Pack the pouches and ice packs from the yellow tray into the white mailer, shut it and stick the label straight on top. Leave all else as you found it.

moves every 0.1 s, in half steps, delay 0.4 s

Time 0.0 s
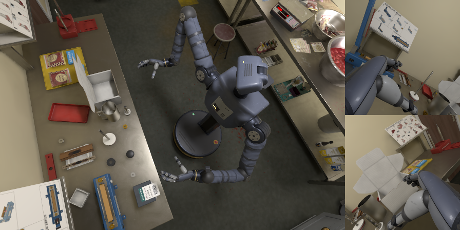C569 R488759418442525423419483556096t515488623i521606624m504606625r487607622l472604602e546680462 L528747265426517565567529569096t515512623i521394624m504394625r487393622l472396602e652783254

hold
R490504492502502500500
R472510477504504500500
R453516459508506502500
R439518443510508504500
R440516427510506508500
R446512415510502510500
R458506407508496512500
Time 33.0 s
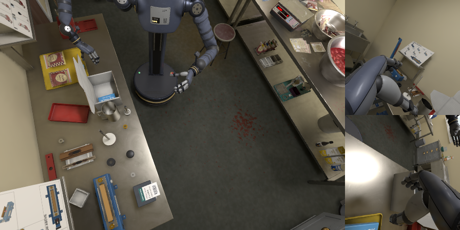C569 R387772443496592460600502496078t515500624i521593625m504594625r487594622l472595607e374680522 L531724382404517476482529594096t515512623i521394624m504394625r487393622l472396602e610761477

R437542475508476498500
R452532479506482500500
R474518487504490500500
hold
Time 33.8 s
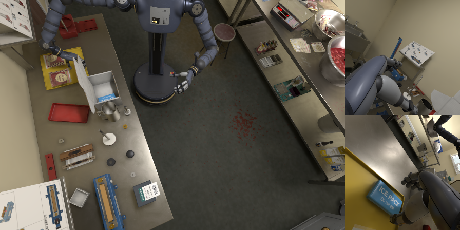C569 R363787438513594468596496528078t515500624i521593625m504594625r487594622l472595607e369699498 L531725382404517476482529594096t515512623i521394624m504394625r487393622l472396602e610761477

R494540498t500504500i500497500m500497500r500497500l500498501
R496536500t500507500i500496500m500498500r500498500
R498528500t500499500i500499500r500499500l501498501
R500522500m500499500l500499500
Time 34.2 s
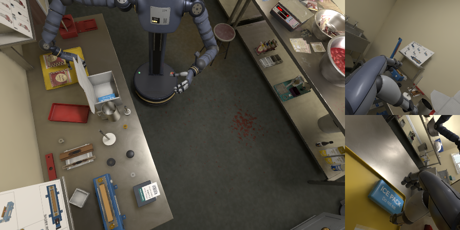C569 R363790438512594468596497527072t515503624i521591625m504591625r487591622l472591608e369701496 L531725382404517476482529594096t515512623i521394624m504394625r487393622l472396602e610761477

R500512500
hold
R492500498
R486500496
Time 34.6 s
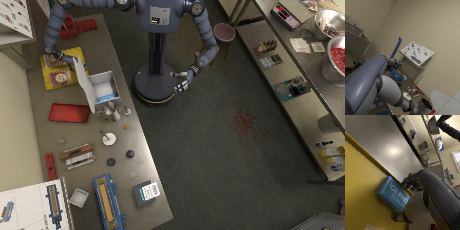C569 R362797438512594468596497526068t515506624i521589625m504589625r487590622l473590609e369704493 L531725382404517476482529594096t515512623i521394624m504394625r487393622l472396602e610761477

hold
hold
hold
R500502502
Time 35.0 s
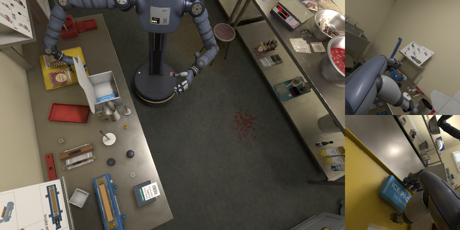C569 R361797438512594468596497526070t515505624i521589625m504589625r487590622l473588610e370705491 L531725382404517476482529594096t515512623i521394624m504394625r487393622l472396602e610761477

R500506502
R500510500
R500512500
R500512500
hold
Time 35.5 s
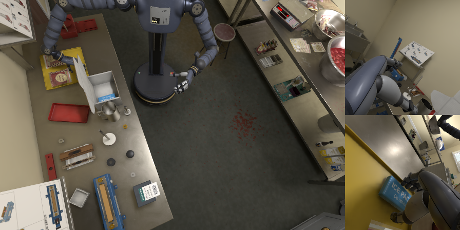C569 R360798438512594468596497526070t515505624i521589625m504589625r487590622l473588610e370705491 L531725382404517476482529594096t515512623i521394624m504394625r487393622l472396602e610761477

hold
hold
Rt500505500i500495500m500496500r500496500l500499500
Rt500506500i500494500m500495500r500495500l500498500
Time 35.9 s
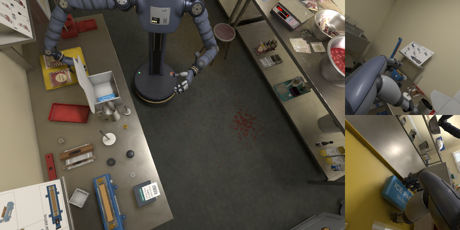C569 R360800438511594468596497526070t515505624i521589625m504589625r487590622l473588610e370706490 L531725382404517476482529594096t515512623i521394624m504394625r487393622l472396602e610761477

Rm500499500r500495500l499499499
Rt501506500i500494500m500502500r500495500l499502499
Rt501506500i500494500r500495500l499503498
Rr500495500l499504498
Rt501505500i500495500r500495500l499508498
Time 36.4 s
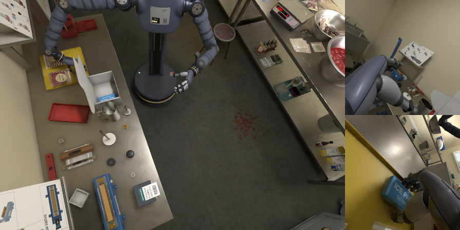C569 R360800438511594468596497526063t514508624i521586625m504586625r487586622l474583611e370706490 L531725382404517476482529594096t515512623i521394624m504394625r487393622l472396602e610761477

Rt501505500i500495500r500495500
Rt501500500r500501500
Rt501505500i500498500m500499500r500501500
Rt501514499i500494500m500496500r501500500
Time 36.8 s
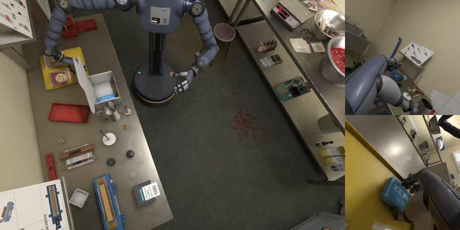C569 R360800438512594468596497526058t514512624i521582625m504588625r487580622l473583611e370706490 L531725382404517476482529594096t515512623i521394624m504394625r487393622l472396602e610761477

Rt502522497i500490499m500494500r500497500
R500504500t502521497i500488499l500499500
Rt502521496i500486498m500495499r500496499
Rt502521496i500485498r500496499
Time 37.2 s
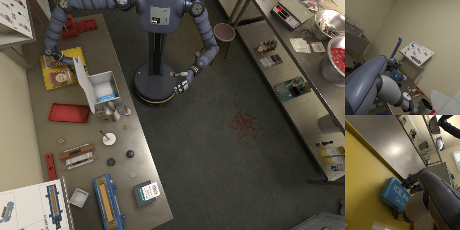C569 R360800438512594468596497526057t514513624i521581625m504588625r487580622l472590609e370706490 L531725382404517476482529594096t515512623i521394624m504394625r487393622l472396602e610761477

Rl500499500
Rm500497500l500498501
R500502500
R502488502502502500500
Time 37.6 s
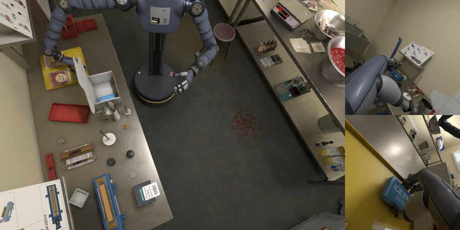C569 R360800438512594468596497526051t515516624i521581625m504583625r487578621l472589609e370706490 L531725382404517476482529594096t515512623i521394624m504394625r487393622l472396602e610761477

R506470504l500501500
R518448514504508502500
R533436527508514502500
R553436543512520504500
R567446553514524506500
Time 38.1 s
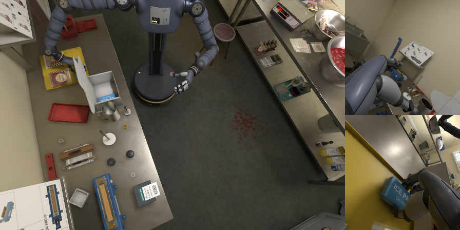C569 R360798438511594469597497525051t515516624i521581625m504583625r487578621l472587610e369704492 L531725382404517476482529594096t515512623i521394624m504394625r487393622l472396602e610761477

R573454550514528508500
R575460540512532508500
R578458520510532510500
R578454502508532510500
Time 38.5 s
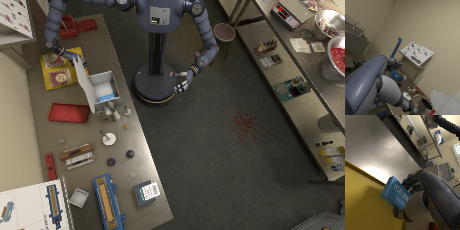C569 R369786445505596474599498514051t515516624i521581625m504583625r487578621l472588610e369691508 L531725382404517476482529594096t515512623i521394624m504394625r487393622l472396602e610761477

R576450480506532512500
R573448463502534512500
R569448449500534512500
R563450441498532510500
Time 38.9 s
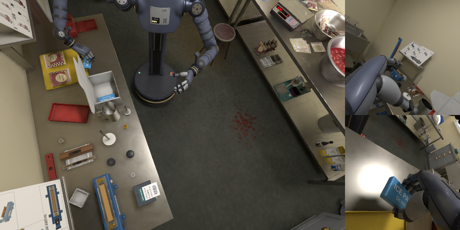C569 R384777451492598483599506491051t515516624i521581625m504583625r487578621l472588610e373678519 L531725382404517476482529594096t515512623i521394624m504394625r487393622l472396602e610761477

R557458437494532508500t500521496i500485498r501497500l500502499
R549468439492534508500e507466450
R541478441490536506500
R533486443490536502500
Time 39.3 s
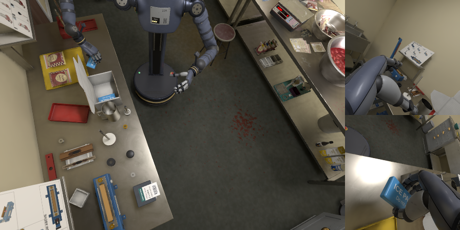C569 R399766442479597488593516468051t515516624i521581625m504583625r487578621l472588610e375670516 L531725382404517476482529594096t515512623i521394624m504394625r487393622l472396602e610761477

R527494445488534500500
R521500448488534498500
R515506450486534496500
R509508450486534496500
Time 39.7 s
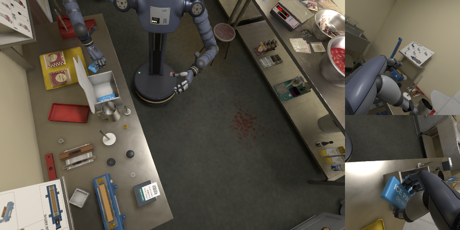C569 R408760429471595489581519445051t514516624i521581625m505583625r488579621l473586610e376664504 L531725382404517476482529594096t515512623i521394624m504394625r487393622l472396602e610761477

R507512450484534496500
R507514452486534496500
R507516454486532496500
R507520456488530498500
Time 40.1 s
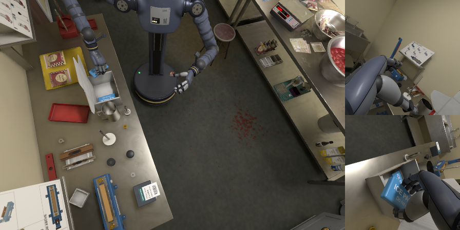C569 R412761418469594488566512426051t514516624i521581625m505583625r488579621l473586610e373673498 L531725382404517476482529594096t515512623i521394624m504394625r487393622l472396602e610761477

R507524466490524498500
R504524476492518498500
R502516488
R502506498
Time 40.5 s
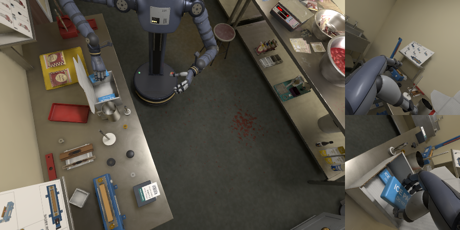C569 R413764408469594486546502411051t514516624i521581625m505583625r488579621l473586610e369695495 L531725382404517476482529594096t515512623i521394624m504394625r487393622l472396602e610761477

Rt502521496i499485498m500496499
hold
R500502500
R502522494506504504500
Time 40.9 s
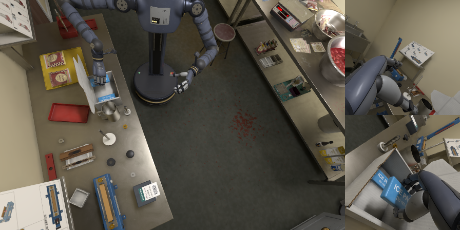C569 R414768403469594485536497407051t514516624i521581625m505583625r488579621l473586610e369704493 L531725382404517476482529594096t515512623i521394624m504394625r487393622l472396602e610761477

R508544488514508506500
R508564488520506508500
R504578492522502508500
R502584498516500506500
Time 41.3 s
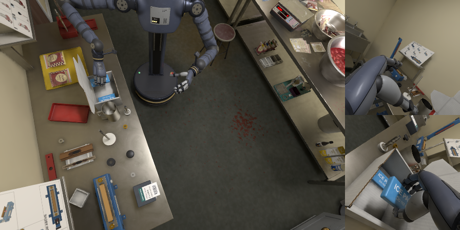C569 R414769403468594486536498407051t515516624i521581625m505583625r488578621l473586610e370708492 L531725382404517476482529594096t515512623i521394624m504394625r487393622l472396602e610761477

R502580502508500504500
R502568502504500502500
R500552502
R500536500
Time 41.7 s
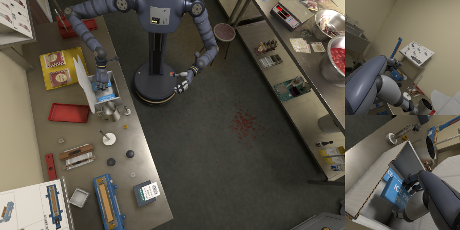C569 R415783402463593500533513406051t515516624i521581625m505583625r488578621l473587610e375727486 L531725382404517476482529594096t515512623i521394624m504394625r487393622l472396602e610761477

R500528500t501516498i500489499m500497500r500498500l500502499
R500514500t500506500i500496500m500499500r500499500l500501500
Rt499500500i500501500m501502500r500501500
R498512500t500499500i500503500m501503500r500503500l500503499
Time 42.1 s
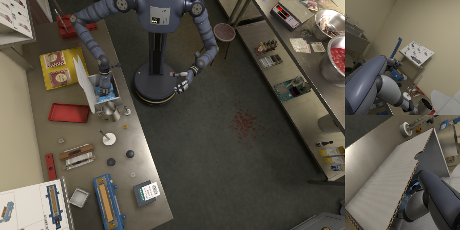C569 R415797402462592503532516407051t515516624i521581625m505583625r488578621l473587610e378733486 L531725382404517476482529594096t515512623i521394624m504394625r487393622l472396602e610761477

Rt500498500i500504500m501505501r500505500l500504499
Rt500497500i500505500m501507501r500506500l500504498
R498510502506500502500i500505500m501508501r500504500l499502499
Ri500505500m501508501l500499500
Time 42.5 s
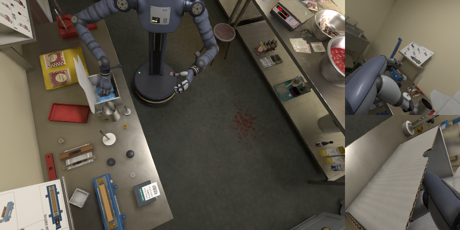C569 R415798402462593501533514407053t515514625i521582625m504582624r488578621l473587610e378733486 L531724382404516476482529594096t515512623i521394624m504394625r487393622l472396602e610761477

Ri500504500m502508501l500496502
Ri500504500m502508501l500495502
Rm502508500
Ri500503500m502507500
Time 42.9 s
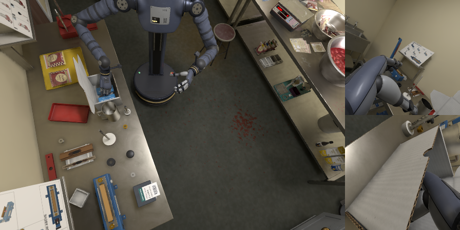C569 R415798402462592501533515407059t515511625i521585625m504584625r488584621l473590608e378733486 L531725382404516476482529594096t515512623i521394624m504394625r487393622l472396602e610761477

hold
Rm503505500
Ri501503499
Ri501501500m500498500
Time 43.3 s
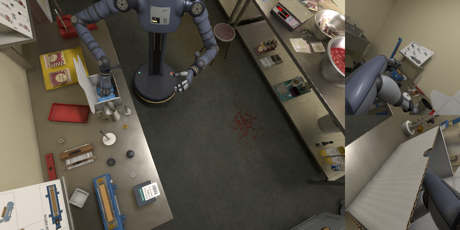C569 R415798402462592501533515407062t515510625i520587626m504589625r488584621l473585610e378733486 L531724382404517476482529594096t515512623i521394624m504394625r487393622l472396602e610761477

Rt500494500i500507499m500501500r500501500
Rt499479498i500518495m500511498r500509499l500503499
Rt499466492i500532489m500524494r500525495l499514495
Rt501462483i501532486m500534488r500536489l497530484
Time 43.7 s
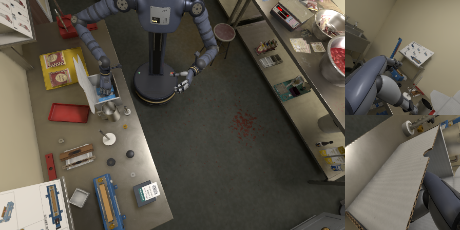C569 R415798402462592501533515407064t515510625i521588625m505591625r488584621l473585611e378733486 L531724382404517476482529594096t515512623i521394624m504394625r487393622l472396602e610761477

Rt505474485m500530486r500534486l497535476
Rt501480487i501515490r500522489
Rt500474482i500516489m501521489r500513492
Rt500469477i500517488m501521489r500513492
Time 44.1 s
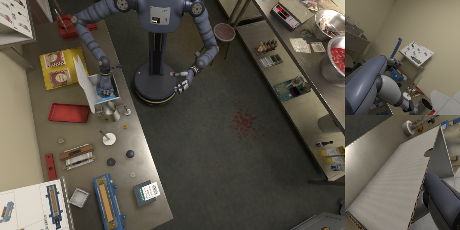C569 R415799402462592502533515407096t514487622i520611618m504606621r488601619l472593608e378734486 L531725382404517476482529594096t515512623i521394624m504394625r487393622l472396602e610761477

Rt500463472i500517488m501521489r500514490l499504496
Rt501458468i499518488m501523488r499514491
Rt502454463i499518486m501524486r499515490l499504495
Rt504451458i499519485m502526485r499515489
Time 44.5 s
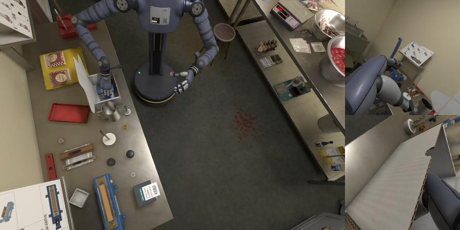C569 R415799402461592502532516407096t515491622i522620612m503617614r488621610l470620589e378734486 L531724382404517476482529594096t515512623i521394624m504394625r487393622l472396602e610761477

Rt505450458i499520484m502527484r499517488
Ri498521483m502528483r499517487
Rt508450458i498522482m502529481r498518487
Rt509449458i498523481m502530480r498518486
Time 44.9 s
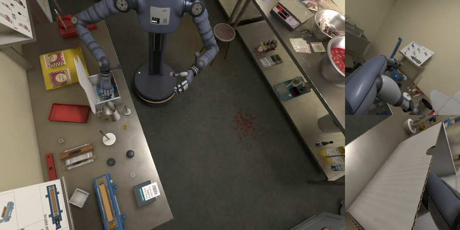C569 R415800402462592503532516407096t512494622i522622611m503620612r488624608l469624584e378734486 L531725382404517476482529594096t515512623i521394624m504394625r487393622l472396602e610761477

R502496498t510448458i497523480m502531479r498519486
R502478498t511448457i497523479m502531478r498519485
R502454498t512447457i497523478m502531478
R500430498t511449457i498524477r500494505
